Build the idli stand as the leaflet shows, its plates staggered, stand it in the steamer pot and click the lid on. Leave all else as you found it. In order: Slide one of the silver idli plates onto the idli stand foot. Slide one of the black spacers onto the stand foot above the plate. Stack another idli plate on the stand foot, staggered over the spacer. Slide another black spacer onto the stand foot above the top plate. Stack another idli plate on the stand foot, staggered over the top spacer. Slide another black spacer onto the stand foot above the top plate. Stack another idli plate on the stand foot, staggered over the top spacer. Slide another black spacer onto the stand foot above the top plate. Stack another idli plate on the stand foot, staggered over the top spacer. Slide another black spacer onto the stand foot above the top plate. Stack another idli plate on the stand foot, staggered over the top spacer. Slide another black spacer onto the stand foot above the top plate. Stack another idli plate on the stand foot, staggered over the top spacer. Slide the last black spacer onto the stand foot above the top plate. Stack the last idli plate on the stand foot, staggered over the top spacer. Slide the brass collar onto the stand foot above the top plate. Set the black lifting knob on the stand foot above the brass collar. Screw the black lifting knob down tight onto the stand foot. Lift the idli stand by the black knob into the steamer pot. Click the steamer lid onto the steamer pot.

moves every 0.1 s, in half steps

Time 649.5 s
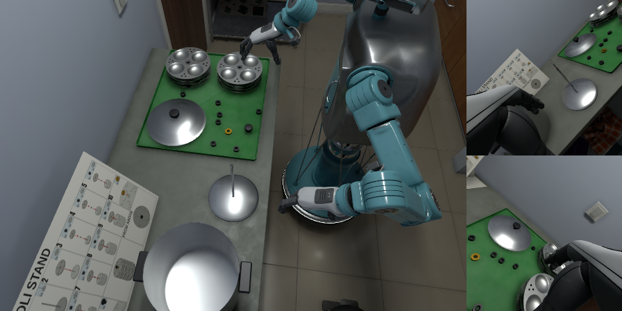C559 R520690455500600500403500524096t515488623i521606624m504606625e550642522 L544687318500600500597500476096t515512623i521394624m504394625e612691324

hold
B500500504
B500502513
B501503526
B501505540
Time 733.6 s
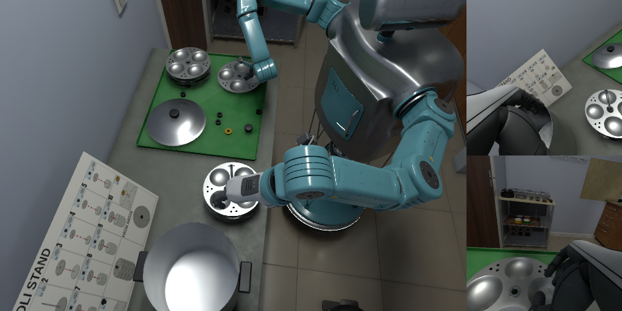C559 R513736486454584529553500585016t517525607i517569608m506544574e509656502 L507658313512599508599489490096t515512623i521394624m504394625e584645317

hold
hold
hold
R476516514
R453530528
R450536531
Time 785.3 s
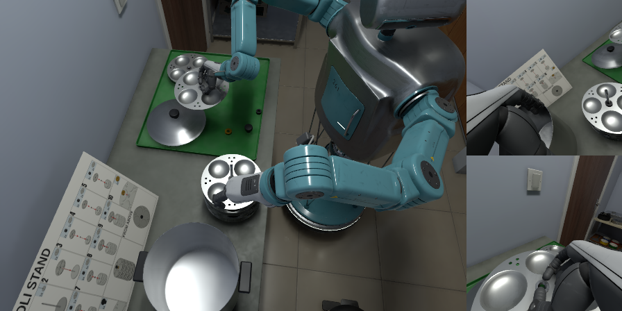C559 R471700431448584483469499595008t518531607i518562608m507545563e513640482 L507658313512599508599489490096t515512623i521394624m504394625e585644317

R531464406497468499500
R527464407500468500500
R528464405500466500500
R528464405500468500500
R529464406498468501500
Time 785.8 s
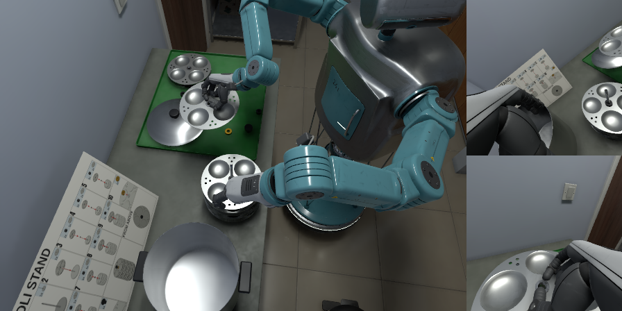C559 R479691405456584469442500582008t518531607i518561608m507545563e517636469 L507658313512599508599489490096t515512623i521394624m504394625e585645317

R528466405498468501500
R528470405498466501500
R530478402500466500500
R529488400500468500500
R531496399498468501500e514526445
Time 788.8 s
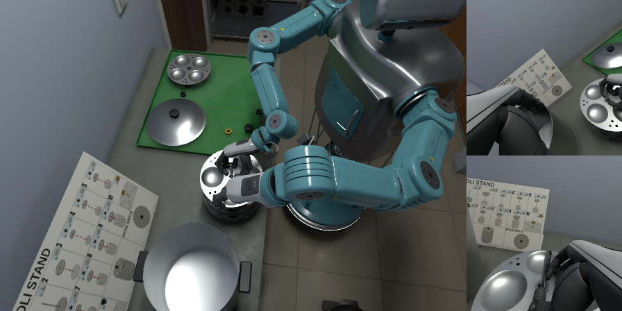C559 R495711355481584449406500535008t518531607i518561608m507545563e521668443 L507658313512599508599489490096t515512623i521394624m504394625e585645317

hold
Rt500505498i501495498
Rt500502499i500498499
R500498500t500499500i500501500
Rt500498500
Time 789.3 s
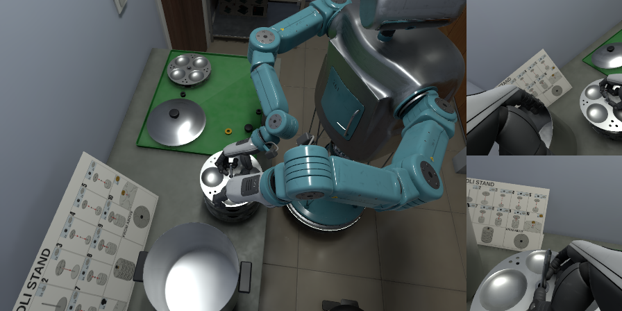C559 R495711355481584449406500535008t518530607i518562608m507545563e521668443 L507658313512599508599489490096t515512623i521394624m504394625e585645317

Rt500497500i500503500
Rt499495500i499507500m500499504
Rt499490500i499511500m500498507
Rt498493499i498511500m500498508
Rt499493499m500500506
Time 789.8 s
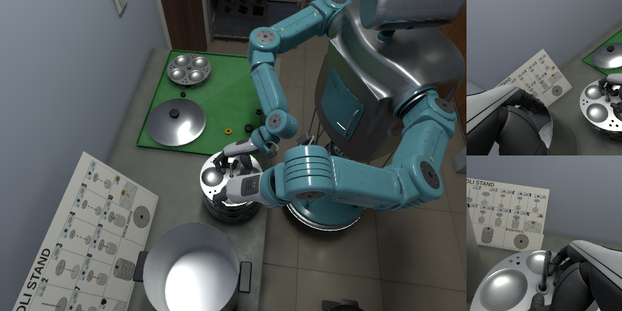C559 R495711355481584449406500535022t517521607i517573608m507543570e521668443 L507658313512599508599489490096t515512623i521394624m504394625e585645317

Rm500500504
Rt500498500i500501499
hold
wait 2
R501496504
R510488524
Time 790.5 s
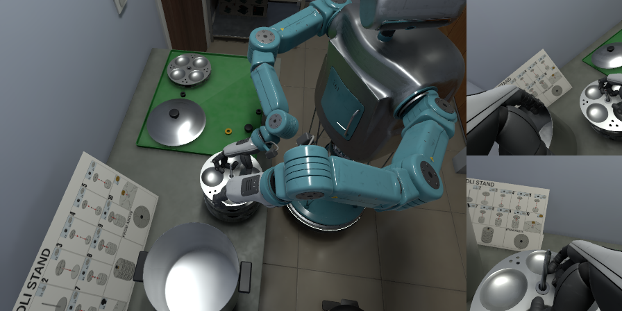C559 R496711355481584449406500535027t516518606i516576607m507543574e521668443 L507658313512599508599489490096t515512623i521394624m504394625e585645317

R518478551502504499500
R527472573504512500500
R534472585509520501500
R536486595511526500500e489460530
R534504601512530497500e494444528
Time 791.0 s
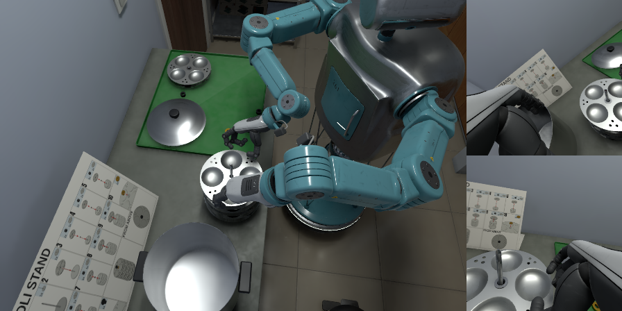C559 R503705374474586455411498546027t516518606i516576607m507543574e516661452 L507658313512599508599489490096t515512623i521394624m504394625e585645317

R532516606512530497500e499442524
R532522606514530497500e503442523
R530526607514530497500e507440517
R530526607514530497500e516436513
R530526607514532497500e514444514
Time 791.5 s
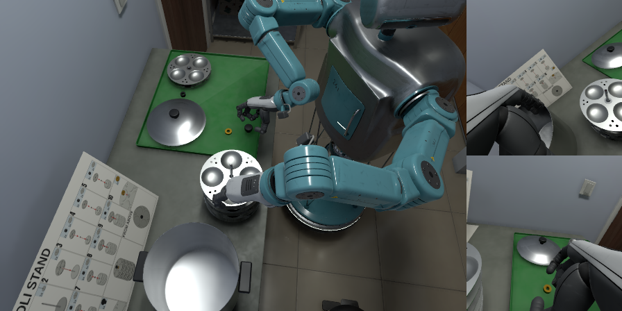C559 R510711403466590472426494567027t516518606i516576607m507543574e517645458 L507658313512599508599489490096t515512623i521394624m504394625e585644317

R529526605513532495500e515454511
R529524605513530495500e509466516
R530524607513530495500e494490524
R530526607510530494500e488504529
R529528605510530494500
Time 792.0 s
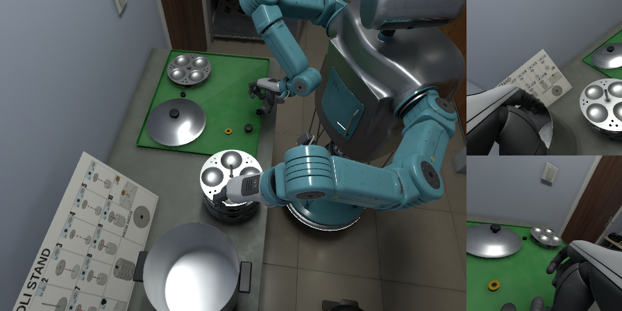C559 R518718431465593490447489584027t516518606i516576607m507543574e517639464 L507658313512599508599489490096t515512623i521394624m504394625e585645317

R528534601512530493500
R527540595512530493500
R521542578509524494500
R517538558507518495500
R508524531505512496500
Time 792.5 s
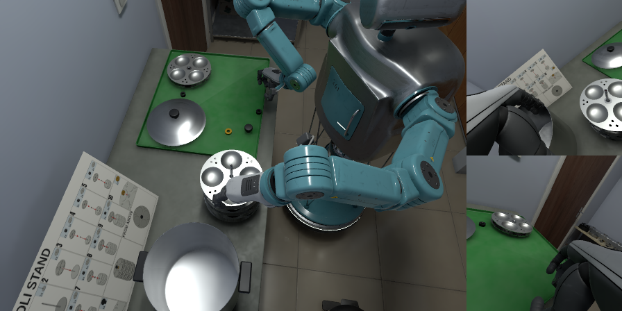C559 R524728454469595505466484593027t516518606i516576607m507543574e512646470 L507658313512599508599489490096t515512623i521394624m504394625e585645317

hold
R501502502
hold
R500500500
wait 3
R499498498
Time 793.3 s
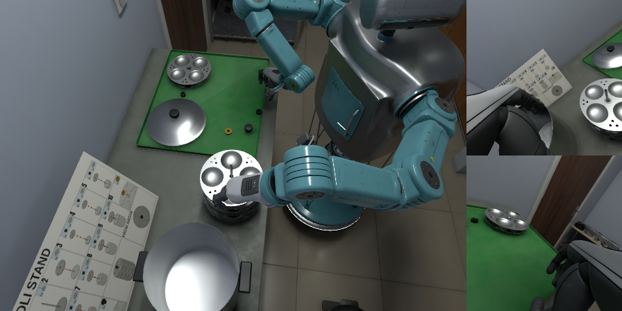C559 R525729456470595507468483593027t516518606i516576607m507543574e512647471 L507658313512599508599489490096t515512623i521394624m504394625e585645317

hold
hold
hold
Rt499494505i499506505
Rt499490512i499511514
Rt499488516i499513517
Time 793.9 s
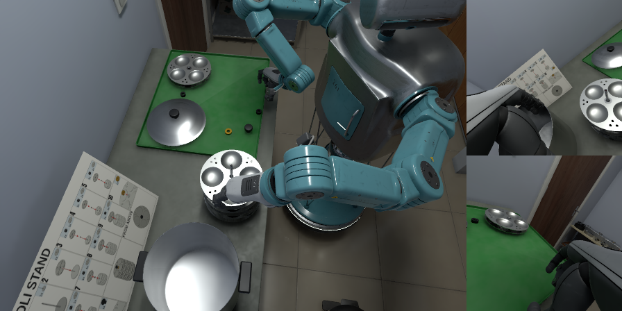C559 R524729455470595507468483593039t516511615i515585618m507543574e512647471 L507658313512599508599489490096t515512623i521394624m504394625e585645317

Rt500492512
Rt501496506
Rt502498502
hold
hold
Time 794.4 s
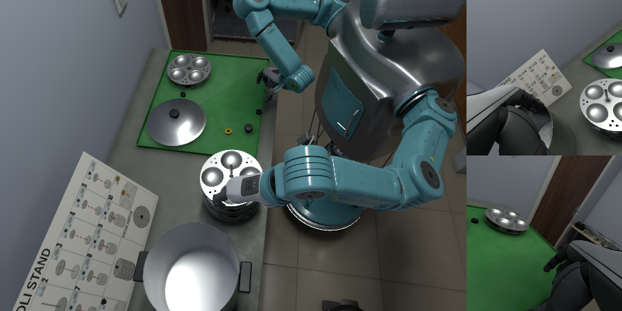C559 R524729455470595507468483593048t517504624i515590626m507543574e512647471 L507658313512599508599489490096t515512623i521394624m504394625e585645317

R491514499t498499500
R474538500
R468552500
R474550500
R485540500
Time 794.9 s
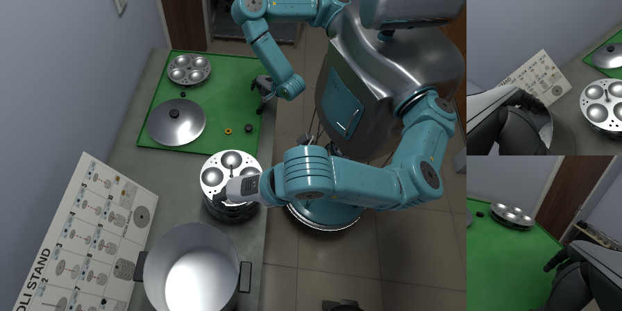C559 R519739455470595507468483593049t515503624i515590626m507543574e510653471 L507658313512599508599489490096t515512623i521394624m504394625e585645317

R494532500
R494522500
R486510503
R479504506
R477504507
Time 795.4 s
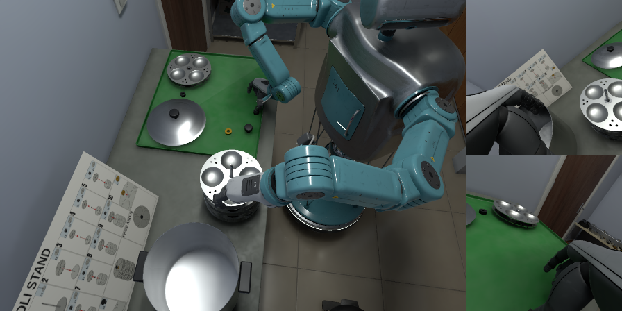C559 R515742456470595506468484593049t516503624i515590626m507543574e509656472 L508658313512599508599489490096t515512623i521394624m504394625e585645317

R476504505
R476504505
R475504508t498501500
R475504508
R475504508
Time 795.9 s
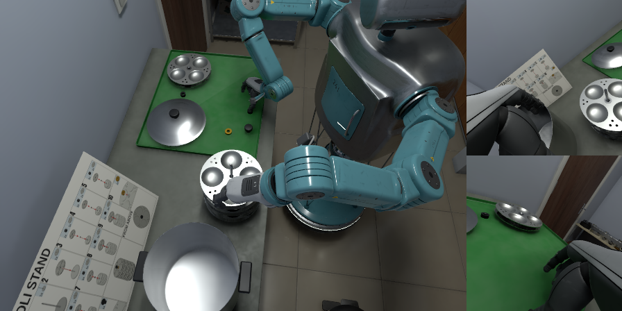C559 R509742457470595506468484593049t516503624i515590626m507543574e509655476 L508658313512599508599489490096t515512623i521394624m504394625e585645317

R476504505
R483494505
R491478504
R496462501e508468503
R500458500t501500500
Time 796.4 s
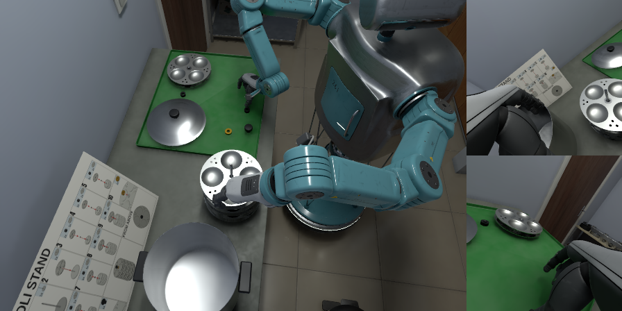C559 R506737458470595507468483593048t514504624i515590626m507543574e509651479 L507658313512599508599489490096t515512623i521394624m504394625e584645317

R500468500
R500484500
hold
hold
hold
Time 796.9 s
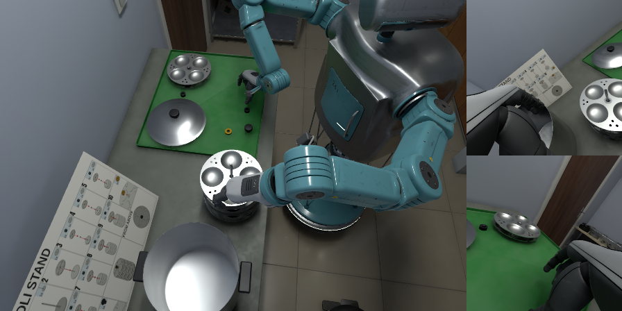C559 R506734458470595507468483593048t515504624i515590626m507543574e510647480 L507658313512599508599489490096t515512623i521394624m504394625e584645317

R514494492494504507500t500502497i500496493
R530490484487510512500t500508490i500490485
R542494477483514516500t501511483i501489483
R546502475481516518500t501509486i502490489
R546516475481516523500t501510491i502491496
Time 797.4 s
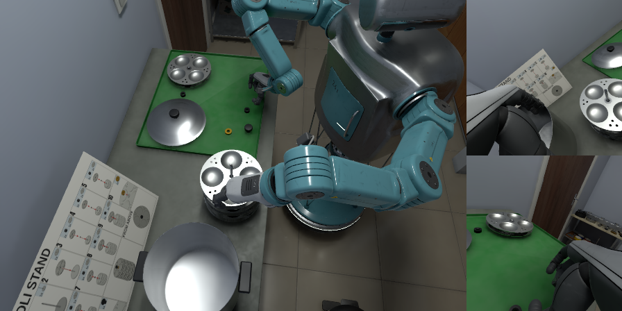C559 R515733453458591498480492598028t516516608i516575608m507543574e511648474 L507658313512599508599489490096t515512623i521394624m504394625e584645317

R544526476483514522500t499500500i500501500
R537530481486512519500t500508498i501494498m500500499
R528526484489510515500t500504499i500497500m499500501
R514516492t500501499i500497500
Rt500498499i500499500m500500501
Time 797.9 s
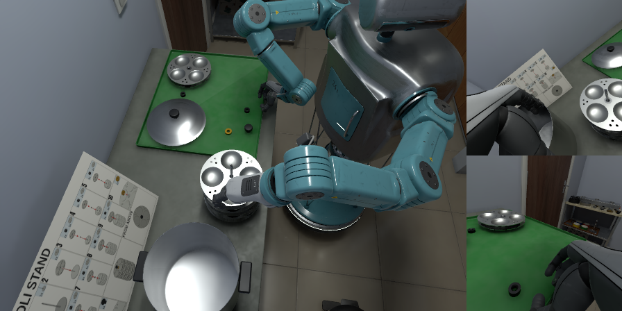C559 R522738449446584494488500599020t516522607i517570608m506543574e512656462 L507658313512599508599489490096t515512623i521394624m504394625e584645317

R500500500t501504498i501494497m500500498
Rt501500500i500501500m500501500
R496502500498500501500t500501500i500500501
R471514499t500500501i499503502m500500501
R448528495i500501500
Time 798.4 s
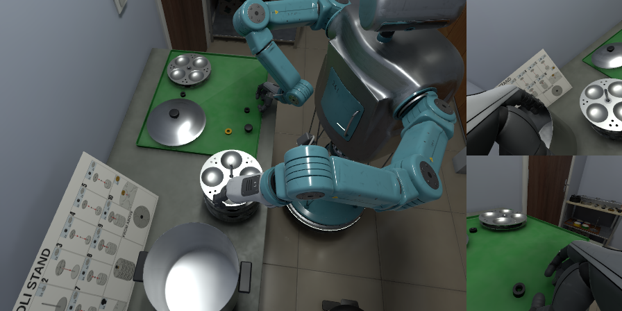C559 R518740448446584493488500599019t517523606i517570608m506544574e512657463 L508658313512599508599489490096t515512623i521394624m504394625e584645317

R441536493e487530531
R451536496e488538529
R471534499e491534516
R489532500e496538506
R497518499e498528505
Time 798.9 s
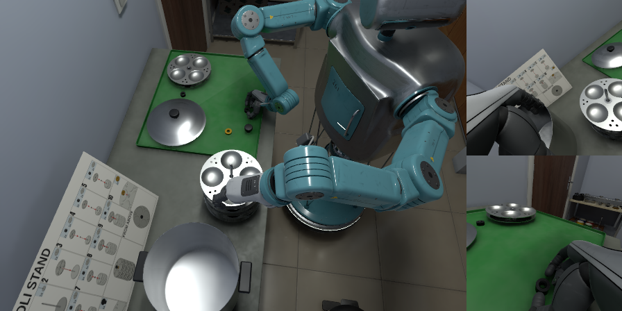C559 R509749448446584494489500599018t517524607i517570607m506543574e509665468 L507658313512599508599489490096t515512623i521394624m504394625e585645317

Re499510503
hold
hold
Rt500503500i500498500
Rt500505500i500495501
hold
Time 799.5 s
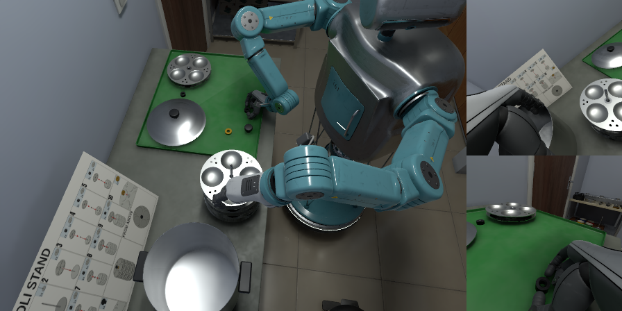C559 R509749447446584493488500599015t517526607i517568608m506543574e509667468 L507658313512599508599489490096t515512623i521394624m504394625e585645317

Rt501503500i501495500
R500502500i501494500
Rt501502500i501494500
Rt500502500i500495500
Rt499500499i500499499
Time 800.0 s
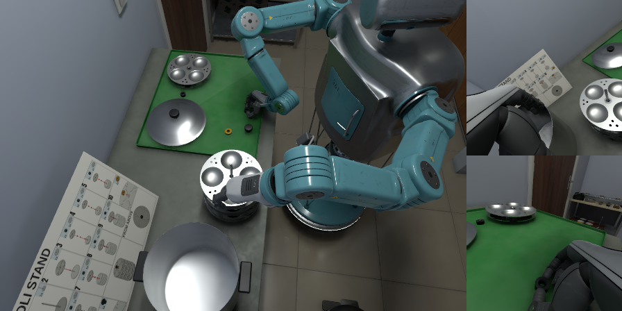C559 R509750447446584493488500599008t518529607i518561609m506543574e509667468 L507658313512599508599489490096t515512623i521394624m504394625e585645317

Rt500502498i501497497m500500498
R500500500t500505497i501495496m500500497
Rm500500497
Rt500506498i501493497m500500497
R500494500t500505498m500500497
